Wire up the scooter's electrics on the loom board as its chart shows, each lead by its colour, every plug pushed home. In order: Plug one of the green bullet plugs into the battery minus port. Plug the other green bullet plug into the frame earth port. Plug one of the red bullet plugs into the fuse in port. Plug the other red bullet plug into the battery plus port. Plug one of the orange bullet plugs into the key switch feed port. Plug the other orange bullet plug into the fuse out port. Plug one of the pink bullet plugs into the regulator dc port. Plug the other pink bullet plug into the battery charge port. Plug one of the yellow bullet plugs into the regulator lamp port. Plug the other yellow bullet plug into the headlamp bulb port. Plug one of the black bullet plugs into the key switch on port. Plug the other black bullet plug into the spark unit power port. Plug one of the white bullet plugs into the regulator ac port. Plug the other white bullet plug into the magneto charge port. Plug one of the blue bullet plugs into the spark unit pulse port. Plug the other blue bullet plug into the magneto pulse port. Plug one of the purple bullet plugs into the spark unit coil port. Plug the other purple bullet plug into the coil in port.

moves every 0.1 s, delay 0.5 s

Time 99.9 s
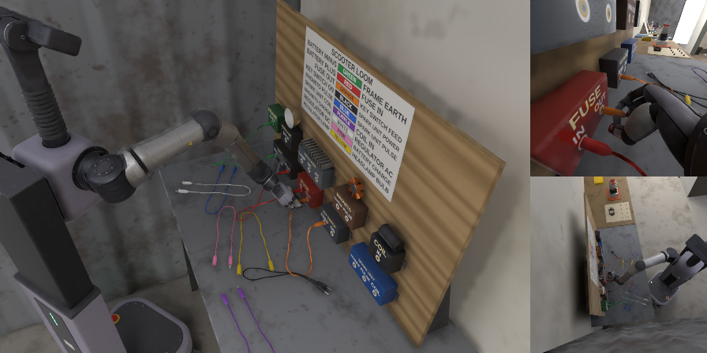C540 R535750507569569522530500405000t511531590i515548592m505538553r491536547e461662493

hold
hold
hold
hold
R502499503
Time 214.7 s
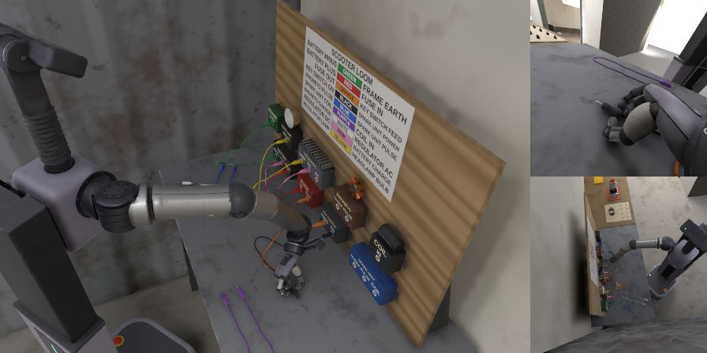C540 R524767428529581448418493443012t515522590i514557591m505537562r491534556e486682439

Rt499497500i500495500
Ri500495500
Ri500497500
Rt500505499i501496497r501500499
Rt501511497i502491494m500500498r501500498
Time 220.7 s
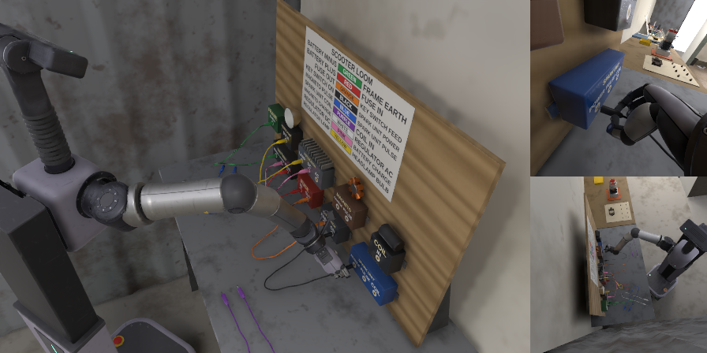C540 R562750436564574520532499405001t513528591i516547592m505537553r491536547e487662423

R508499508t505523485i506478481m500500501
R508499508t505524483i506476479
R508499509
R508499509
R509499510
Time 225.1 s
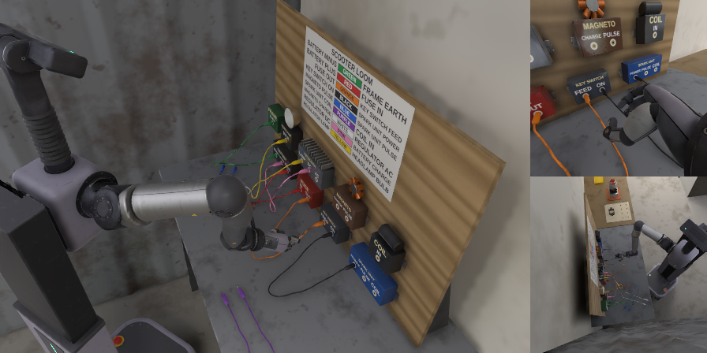C540 R514740467532552579593497464012t515522590i515557591m505536562r492534556e483654409

R445505553496463498500
R446505554493463497500
R446506554491463495500
R447507554489464494500
R447507554488464492500
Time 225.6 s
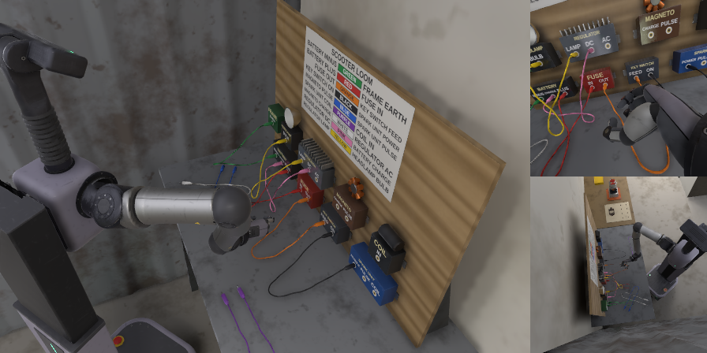C540 R494741484496545589600496506012t515522590i515557591m505536562r492534556e485660411

R447508553487465490500
R447508553487465488500
R448509552489465486500
R448510551490465486500
R450512548493465486500
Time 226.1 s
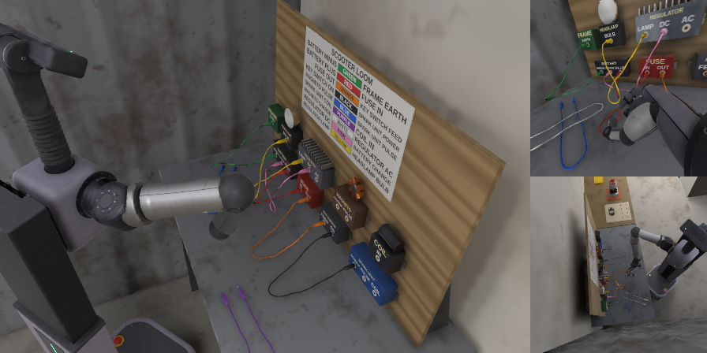C540 R471744506456556570583495556012t515522590i515557591m505536562r492534556e486658429

R452513546495465487500
R458514539497468489500
R466514532498473492500
R474514524499478494500
R480515517500483496500
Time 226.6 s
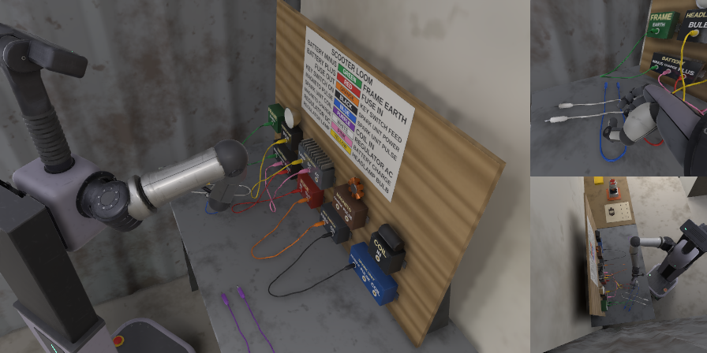C540 R451748525442573536547494588012t515522590i515557591m505536562r492534556e479655453

R485513511500488498500
R491509506500493499500
R495504503
hold
hold
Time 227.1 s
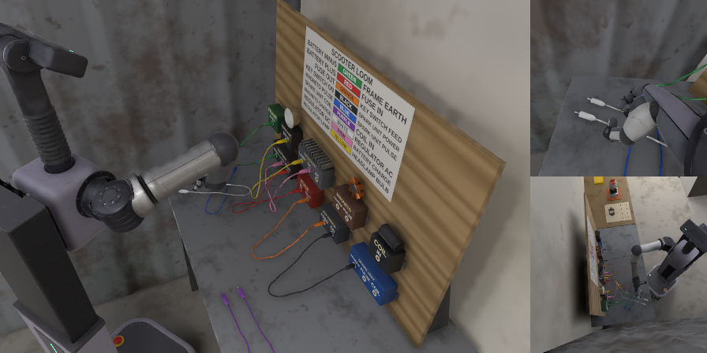C540 R439753536442580514515493599012t515522590i515557591m505536562r492534556e473662466

hold
R487510501
R475520502
R472526502500501500500
R477526502
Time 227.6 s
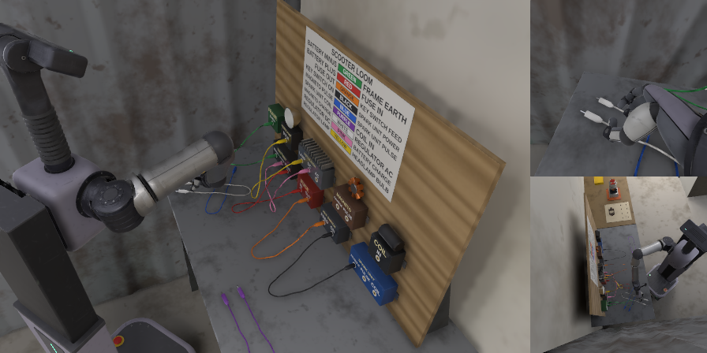C540 R436756538442581509506493600012t515522590i515557591m505536562r492534556e471664469

R486521501
R493516500
R497509500
hold
hold
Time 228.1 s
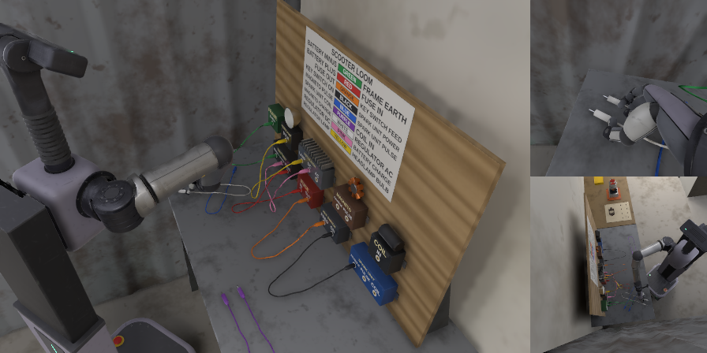C540 R429763539442581509507493600012t515522590i515557591m505536562r492534556e470670471

hold
Rt499503500i500496500
Rt499504500i500495500
hold
Ri501495500
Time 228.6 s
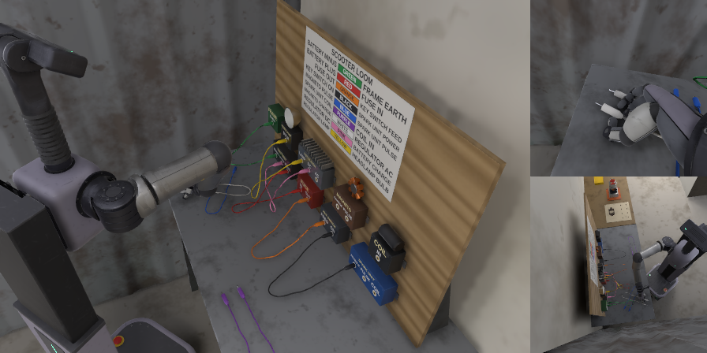C540 R428767539442581510507493600012t515522590i515557591m505536562r492534556e469674472

Rt500502500i501495500
Ri501495500
Rt499502501i500495500
Rt500499500i500499499
Rt500502499i501496498m500500499r500500499
Rt500506498i501494497m500500497r500500497
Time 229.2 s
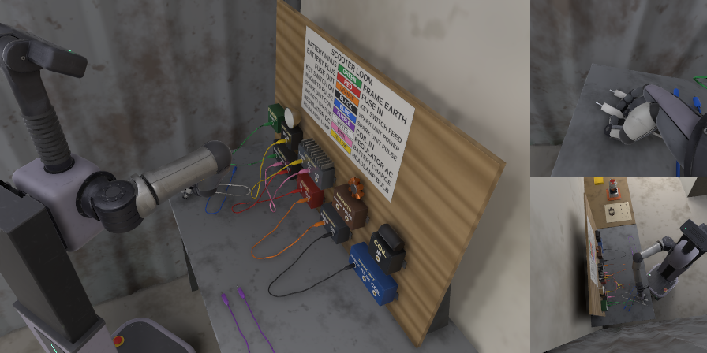C540 R428767539442581510507493600005t515526590i515551592m505536562r492534556e469674472

R499499500t500505499i501495498
R500492499500501500500t500504499m500500497
R501485499500503500500t500504499i501495498m500500497r500500498
R502480497500506500500t500503499i500497499r500500498
R503479496500510500500m500500498r500500498
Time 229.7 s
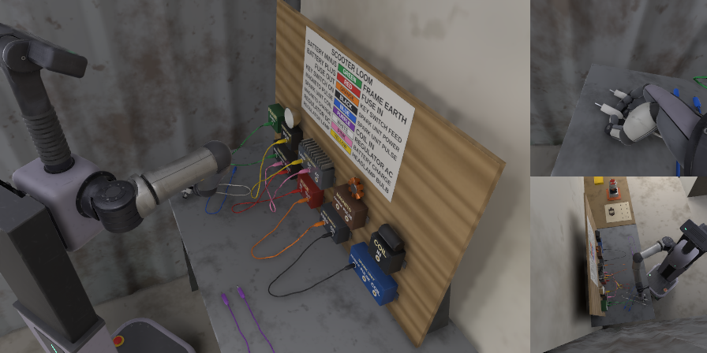C540 R428767539442581510507493600003t515527590i516548591m505536561r492534555e469674472

R505479494500515500500m500501499r500501498
R508479492500519499500
R511478490499524499500
R515477487499528499500
R519476485498533499500
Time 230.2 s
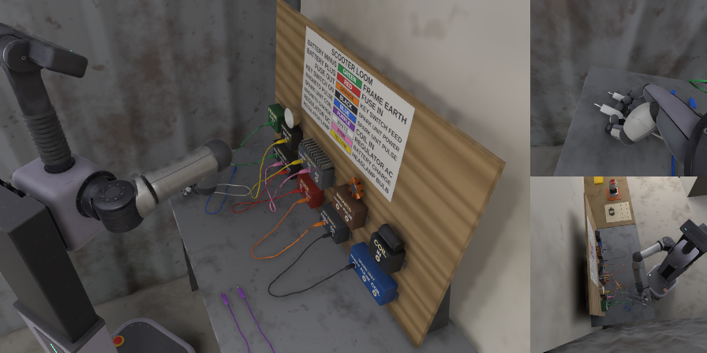C540 R428763538442581512511493599002t515527590i516547592m505536557r492534551e470669471

R522476483498536499500i501496498
R524476481498538499500t500504498
R525477480498539499500t500505498i501495497m500500499r500501499
R525477479498539499500i501494497m500500498r500501498
R526478479498540499500t501506498
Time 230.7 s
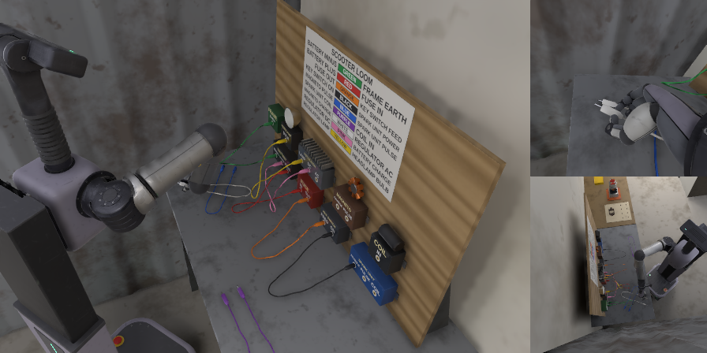C540 R432755536447581527537494593003t515527590i515547592m505537556r492535550e465655473

R526479479498540499500i501493496m500500498r500501498
R527480479498540500500
R527480479498540500500
R529481479499540500500t501507497
R529481479499540501500
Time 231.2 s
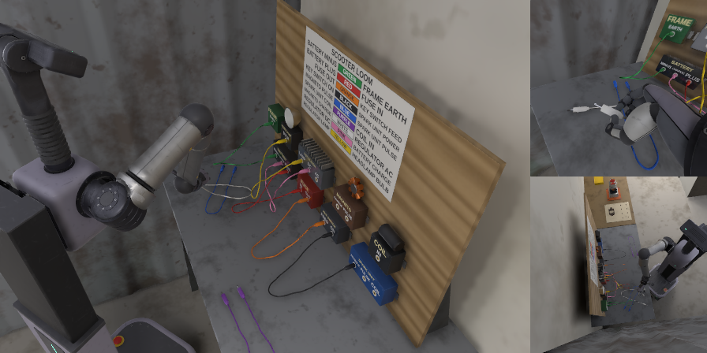C540 R442746529466582547577495564002t514527590i516547592m505537555r492536548e457643474

R530481479499540501500e497488492
R531481479499541501500
R533482479499541501500
R535482479499541501500t501504498i501495498m500501499
R537482479499541501500i501496498
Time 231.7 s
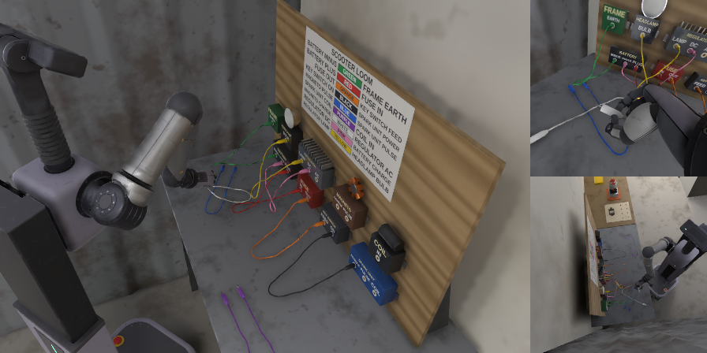C540 R455737521497583556599496511002t515528590i515547592m505537553r492536547e452635472

R539482478499541502500t500503499i500497499m500500501r500499501
R541482477499542502500m500499502r500499502
R544482477500542502500m500499503
R547483476500541502500
R552483476500541501500
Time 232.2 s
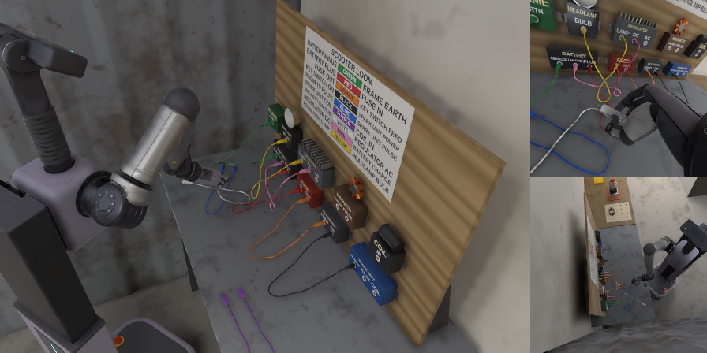C540 R468731514522583551593498463003t515527590i515547592m505538553r492536547e453632468

R558482475500538501500
R566482474500530501500
R573483474500521501500
R579486476i501496497r500500501
R582489481t501504498i501495497
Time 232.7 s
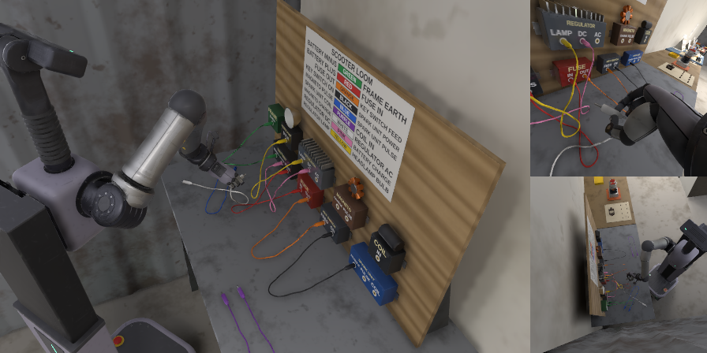C540 R485724505543584532560500420003t515527590i515547593m505537555r492535549e459632463

R574494489t501505498m500500499r500500499
R561499497t501506498i501494497m500501498
R540500501r500501498
R521500502t500507497i501493496
Rt500506498i501494497m500500499
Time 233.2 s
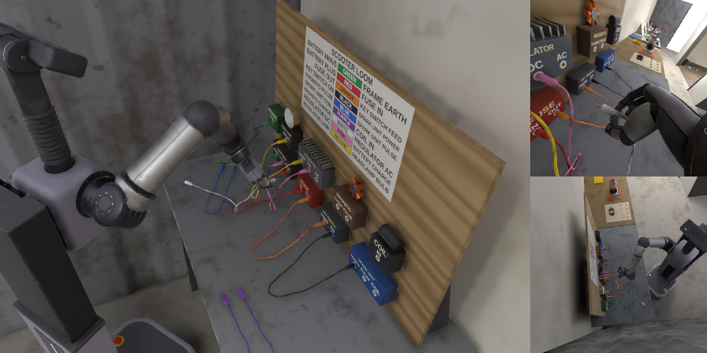C540 R516718494550585516530501405002t515527590i515547592m505537555r492535549e468636455

Rt500503499i501496498
Ri501497498m500500501r500499501
Rm500499502
Rr500499502
hold
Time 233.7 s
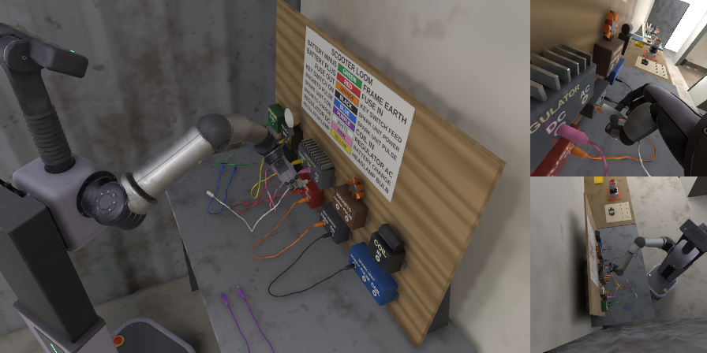C540 R532718494550585516530500405002t515528590i515547592m505538554r492536548e472641454

hold
hold
hold
hold
hold
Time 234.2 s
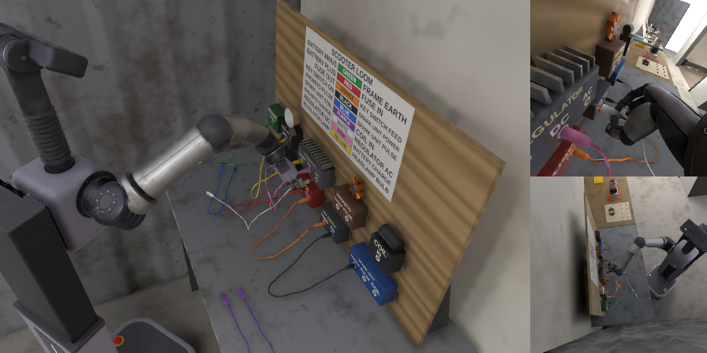C540 R532718494550585516530500405002t514527590i516547592m505537555r492535549e472642454

hold
hold
hold
hold
R502499500499500502500
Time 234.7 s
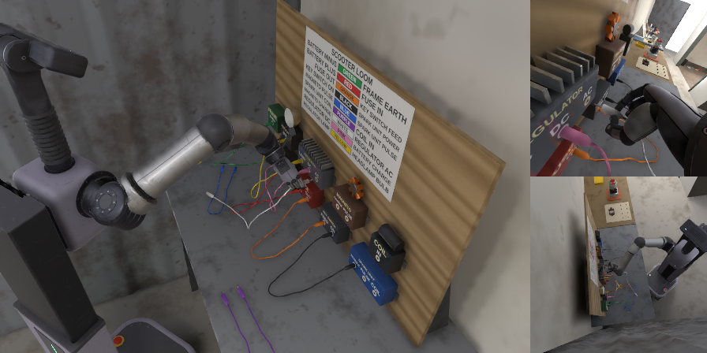C540 R532718494550585516530500405002t514527590i516547592m505537555r492535550e472642454

R505500501498500505500
R506500501
R506500502
R505499502
R504498502
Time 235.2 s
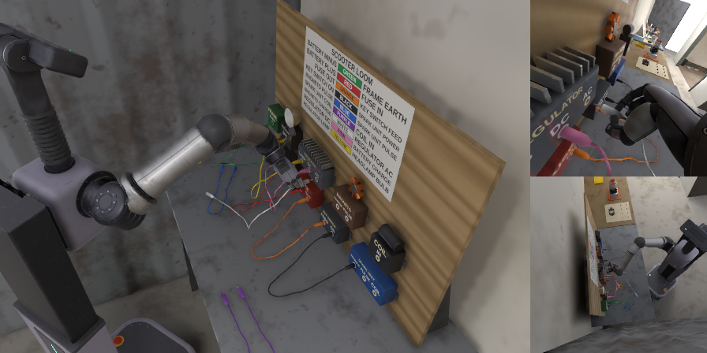C540 R532718494550585516530500405002t514527590i516547592m505537555r492535550e472642455

R504499502
R504499502
R504499502
R503499502
hold
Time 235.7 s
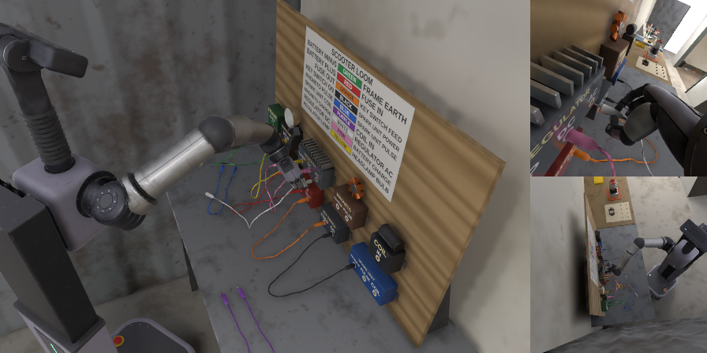C540 R535718495547587515530500405002t514527590i516547592m505537555r492535550e473644455

Rt502503499m500500501
Rt502504498i500496498
Rt502505498i500495498m500501500r500500499
Rm500501498r500501498
Rt502506498i501494497
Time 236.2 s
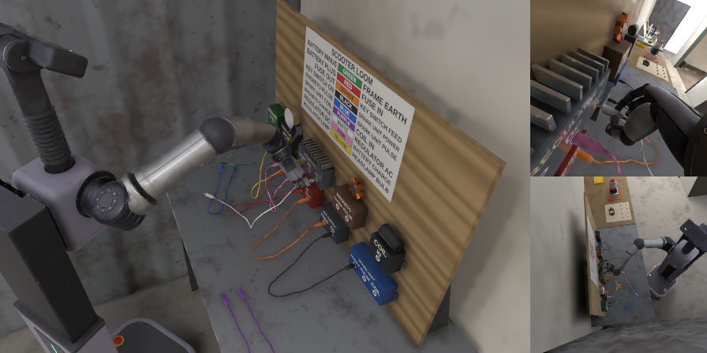C540 R536718495546587514530500405002t514527590i516547592m505537555r492535550e474645456

Ri501493497m500500498
Rt502507498r500500499
R500499501500500499500t502509496i502492495
R500499500502500492500t503516491i503485490m500500501r500500501
R500500500505500483500t504523485i505479483r500500501
